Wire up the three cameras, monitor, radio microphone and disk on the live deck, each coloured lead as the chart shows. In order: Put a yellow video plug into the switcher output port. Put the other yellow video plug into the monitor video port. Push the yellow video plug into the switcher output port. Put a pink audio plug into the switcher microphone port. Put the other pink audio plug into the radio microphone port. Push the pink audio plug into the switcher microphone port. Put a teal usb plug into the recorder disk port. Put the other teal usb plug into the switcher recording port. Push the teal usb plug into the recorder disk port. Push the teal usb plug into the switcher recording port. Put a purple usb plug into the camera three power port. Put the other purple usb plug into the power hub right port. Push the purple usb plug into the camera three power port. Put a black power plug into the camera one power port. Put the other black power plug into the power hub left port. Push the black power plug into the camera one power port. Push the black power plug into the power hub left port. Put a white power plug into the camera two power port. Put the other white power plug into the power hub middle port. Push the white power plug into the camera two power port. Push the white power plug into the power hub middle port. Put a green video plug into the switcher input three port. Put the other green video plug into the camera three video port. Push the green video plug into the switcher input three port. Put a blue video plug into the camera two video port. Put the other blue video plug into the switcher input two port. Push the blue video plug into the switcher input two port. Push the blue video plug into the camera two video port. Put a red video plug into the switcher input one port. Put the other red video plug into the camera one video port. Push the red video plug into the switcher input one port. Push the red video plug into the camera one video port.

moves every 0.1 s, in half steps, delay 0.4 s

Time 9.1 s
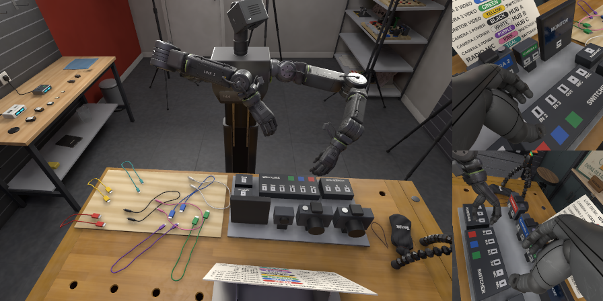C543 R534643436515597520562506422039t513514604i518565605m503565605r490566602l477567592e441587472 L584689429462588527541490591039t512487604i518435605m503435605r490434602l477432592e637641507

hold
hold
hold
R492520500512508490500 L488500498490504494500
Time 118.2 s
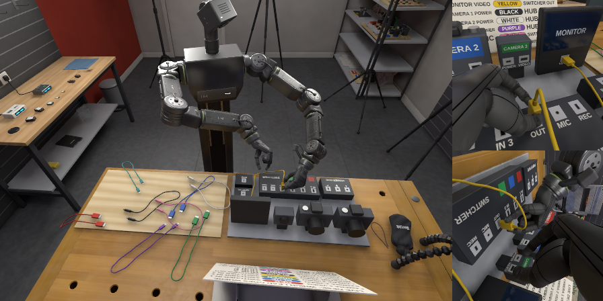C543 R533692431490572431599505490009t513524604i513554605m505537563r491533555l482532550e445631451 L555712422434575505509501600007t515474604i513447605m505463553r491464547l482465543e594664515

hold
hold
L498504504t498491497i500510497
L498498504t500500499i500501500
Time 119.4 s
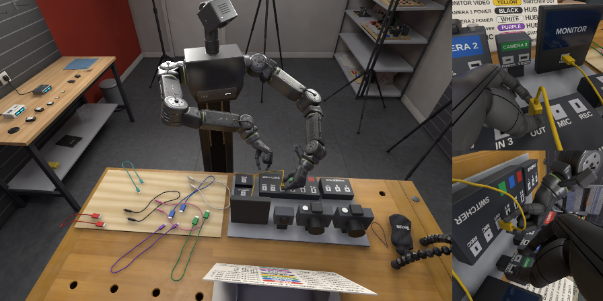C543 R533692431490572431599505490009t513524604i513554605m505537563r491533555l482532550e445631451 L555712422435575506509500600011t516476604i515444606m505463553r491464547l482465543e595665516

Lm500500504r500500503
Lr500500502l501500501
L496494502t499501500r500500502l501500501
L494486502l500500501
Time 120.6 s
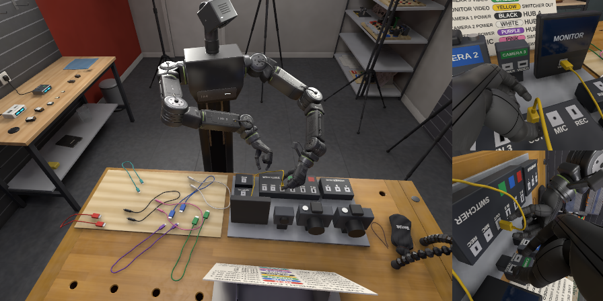C543 R533692431490572431599505490009t513524604i513554605m505537563r491533555l482532550e445631451 L554707422436577506509500600023t513485604i513437606m505464562r492466556l482467549e596662515

Lt500495500i499505500
hold
Lt500495500i500506500
Lt500496500i500506500
Lt500496500i500506500
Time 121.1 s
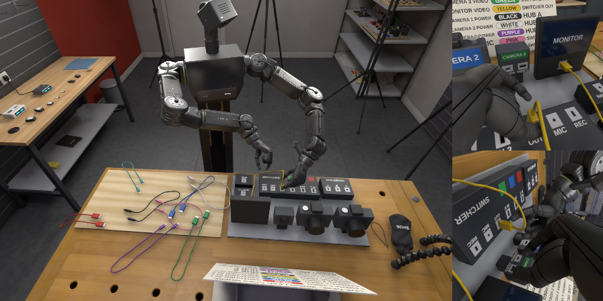C543 R533692431490572431599505490009t513524604i513554605m505537563r491533555l482532550e445631451 L554707422436576506509500600021t513484605i513438606m505464562r492466556l482467550e596662516

Lt500496500i500507500
Lt500495500i501507500
Lt500496500i501507500
Lt500495500i501507500
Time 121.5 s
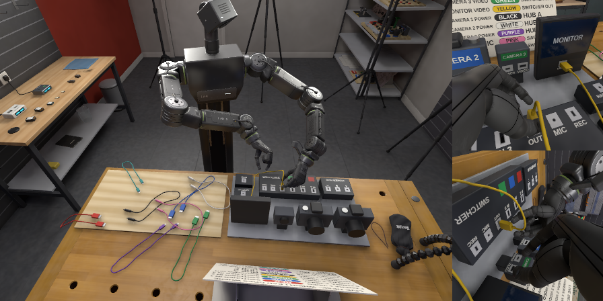C543 R533692431490572431599505490009t513524604i513554605m505537563r491533555l482532550e445631451 L554707422436576506509500600013t513479605i513444606m505464562r492466556l482467550e596662516

Lt500495500i501507499
Lt500495500
Lt500498500i500502500
Lt500494498i501507498r500500499l500500499
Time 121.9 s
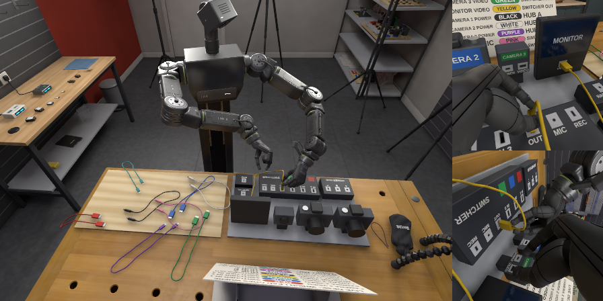C543 R533692431490572431599505490009t513524604i513554605m505537563r491533555l482532550e445631451 L554707422436576506509500600003t513473605i514453606m505464562r492466556l482467550e596662516

Lt501489496i502513495m500500498r500500497l500500498
Lt501486495i503515494m500500497
Ll501500498
Lm500500497r500500498l501500498
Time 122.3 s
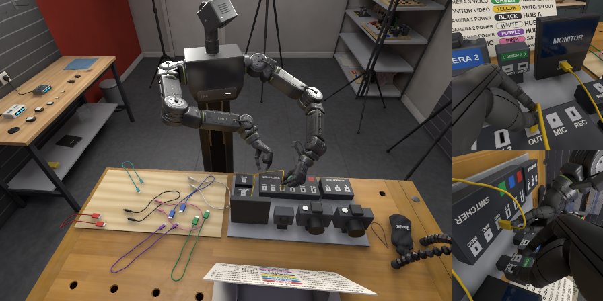C543 R533692431490572431599505490009t513524604i513554605m505537563r491533555l482532550e445631451 L554707422436576506509500600000t513472605i514456606m505464562r492466556l482467550e596662516

Lr500500498
Lm500500497r500500498l500500498
hold
Lm500500497r500500498l500500498
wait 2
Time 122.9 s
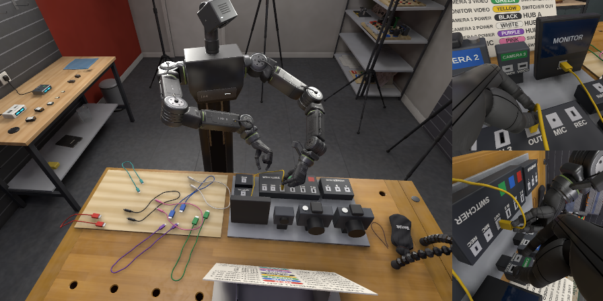C543 R533692431490572431599505490009t513524604i513554605m505537563r491533555l482532550e445631451 L554707422436576506509500600000t513471605i514457605m505464557r492466552l483467547e596662516

Lm500499498r500499498l500499499
hold
L498500504
L498502504
L500508504
L500512502
L502518502
L500522502
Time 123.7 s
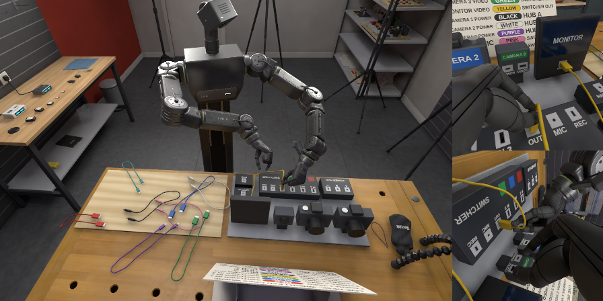C543 R533692431490572431599505490009t513524604i513554605m505537563r491533555l482532550e445631451 L554707422436576506509500600000t513471605i514457605m505463553r492466548l482466544e596662516

L500528502
L498528502502500498500
L498522504r499499499l500499499
hold
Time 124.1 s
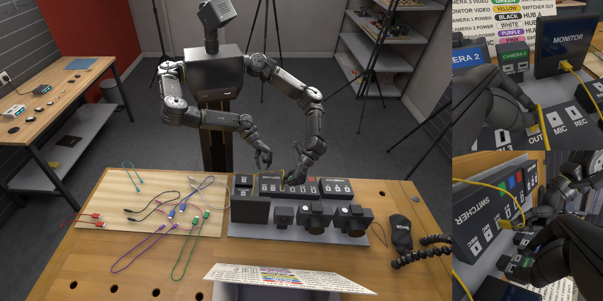C543 R532692431490572431599505490009t513524604i513554605m505537563r491533555l482532550e445631451 L555707422436576505509501600000t514471605i514458605m505463553r492465548l482466544e596663515

hold
hold
L498510504t499487496i502511495m500500501r500499500
L496498504t498494498i500502499m500500504r500501502l501502502
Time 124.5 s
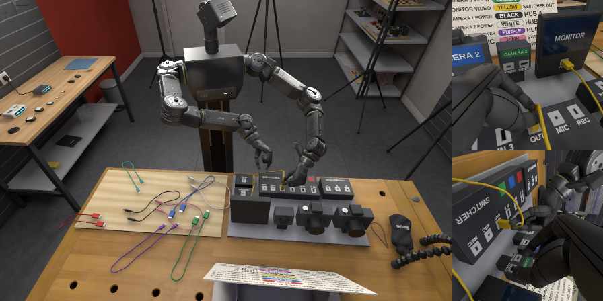C543 R532692431490572431599505490009t513524604i513554605m505537563r491533555l482532550e445631451 L555708422436576505509501600000t515471605i514458605m505463553r492465548l482465543e595663515

L496496504t498502499i499492500m500500505r500501504l500501504
L496494504t497505500i497489500m500502507r500502507l500501504
Li498488499m500501506l500501503
Li498490500l500500501
Li499497500r500500502l500500501
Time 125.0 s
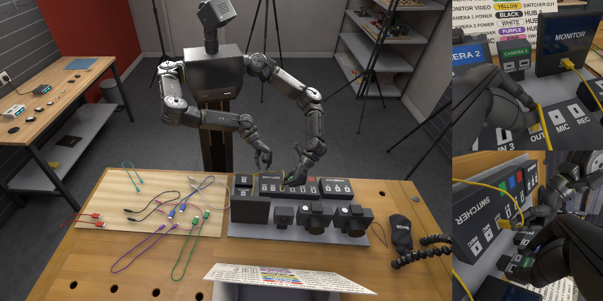C543 R533692431490572431599505490009t513524604i513554605m505537563r491533555l482532550e445632451 L555708422436577506509500600000t515471604i516457606m505463554r491465548l482465543e595663515

Ll500500501
Li500502500
Ll501500501
R494490490500498502500 L502488502l501500501
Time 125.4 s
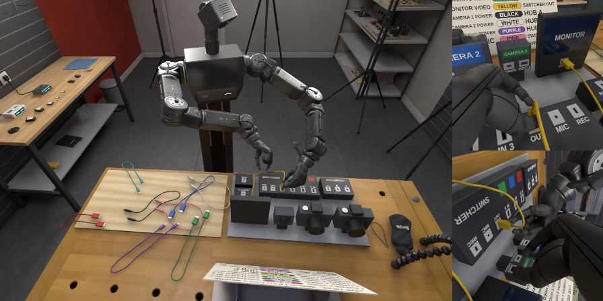C543 R533692431490572431599505490009t513524604i513554605m505537563r491533555l482532550e445631451 L555708422436577506509500600009t513475604i513445605m505464562r491467554l482467548e596662516

R484474470502492506500 L510470500
R462452446508486512500 L504450498500502498500l500500501
R437432428514482512500 L486436496498508496500
R411418421524482510500 L452430494498514494500e500472474
R389412425532486504500 L422432491498518492500e492474462
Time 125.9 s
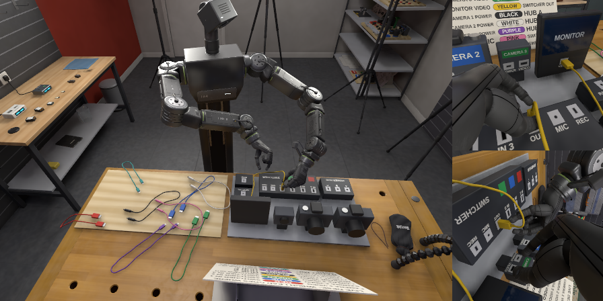C543 R533692431490572431599505490009t513524604i513554605m505537563r491533555l482532550e445631451 L555708422436577506509500600009t512476604i513445605m505464562r491467556l482467549e596662516

R370412437536490496500 L396438491496520492500
R358416451538494490500 L382448493496522492500
R350426467532494486500e354476529 L378456493496522490500
R344438481524494482500e348498539 L374458493496522490500
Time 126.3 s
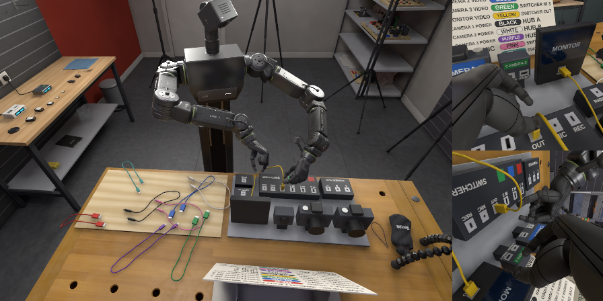C543 R525684421490575435599512499009t513524604i513554605m505537563r491533555l482532550e436622450 L554700422438578507512500599009t512476604i513446605m505464562r491467556l482467550e597659515

R336458497502486478500e330520557 L374460493496522490500
R332480513474476474500e313544581 L372460493496522490500
R346506525446468472500 L374462495496522490500
R376528535426462475500 L378462495496522492500
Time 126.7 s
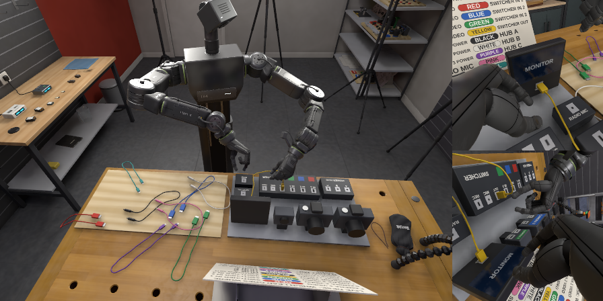C543 R502670412496587451600508506009t513524604i513554605m505537563r491533555l482532550e409612454 L535690420443581514525501597009t512476604i513446605m505464562r491467556l482467550e593656505

R410538539420464481500 L392466495498520492500
R440540540426468485500 L412472495498516494500
R464532532446476490500 L438478498498512496500
R482520522468484494500 L464488500498506498500
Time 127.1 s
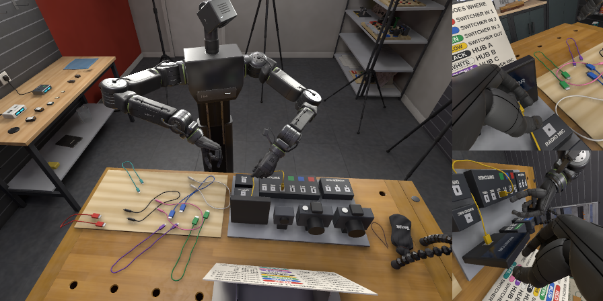C543 R480666411512582444599496516009t513524604i513554605m505537563r491533555l482532550e387617463 L518685418449584518535501594009t512476604i513446605m505464562r491467556l482467550e587655497

hold
hold
hold
hold
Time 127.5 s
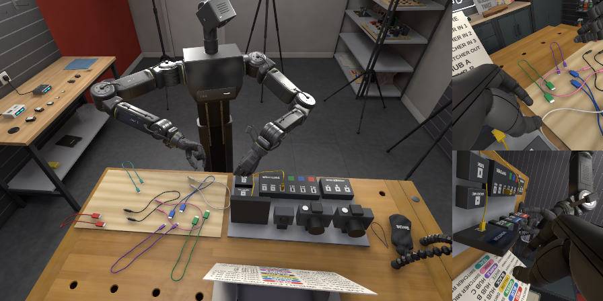C543 R467671416533550420593497536009t513524604i513554605m505537563r491533555l482532550e369629477 L502680417455586522544500590009t512476604i513446605m505464562r491467556l482467550e578653487

hold
hold
R504500502 L504498502
R506500502 L506500502
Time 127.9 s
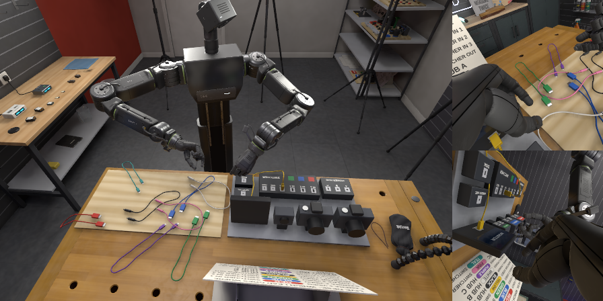C543 R467672417535547419592498539009t513524604i513554605m505537563r491533555l482532550e369629478 L501680417455587522545501589009t512476604i513446605m505464562r491467556l482467550e577653487

hold
L504500504
hold
hold
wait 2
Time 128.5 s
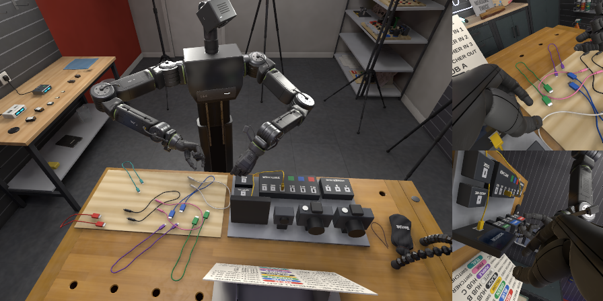C543 R468672417535547419592498539009t513524604i513554605m505537563r491533555l482532550e369629478 L501680417455587522545501589009t512476604i513446605m505464562r491467556l482467550e578653487

Lt500503500i499496501
Lt500512502i499485502
Lt500525501i500474501
Lt501529499i501472498
Lt501523497i501481497
hold
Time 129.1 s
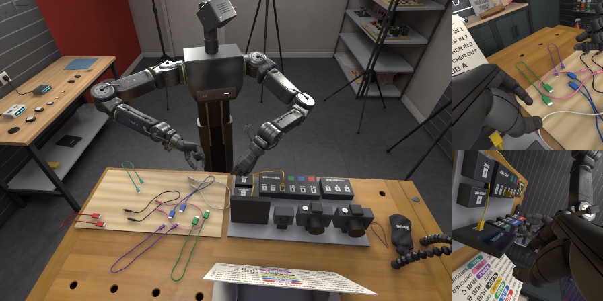C543 R468672416535547419592498539009t513524604i513554605m505537563r491533555l482532550e369629478 L502680417455587522545501589015t512480605i512440606m505464562r491467556l482467550e578653487

Li500497499
hold
hold
Rt500497501i500504501
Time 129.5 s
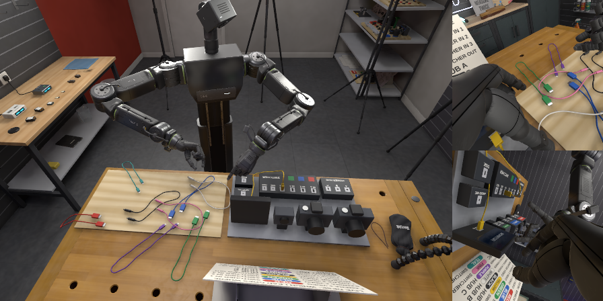C543 R468672417535547419592498539009t513524604i513554605m505537563r491533555l482532550e369629478 L501680417455587522545501589057t513507604i513413605m505464562r491467556l482467550e578653487

Rt499487502i499515502
Rt500475501i500526500
Rt500471498i500529497
Rt501477497
hold
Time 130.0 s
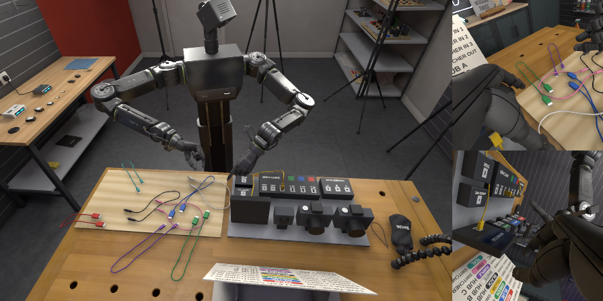C543 R468672416535547419592498539015t512520605i512560607m505537563r491533555l482532550e369629478 L501680417455587522545501589061t513510603i513412604m505464562r491467556l482467550e578653487

hold
hold
hold
B502497491
